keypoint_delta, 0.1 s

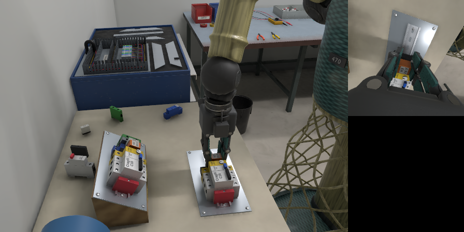R 96 487 552, 0 100 0, 100 0 10, 26. Base. Camera 553, -1 55 84, 100 2 0

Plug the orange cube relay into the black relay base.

R501500500485500499514500502 B500500500
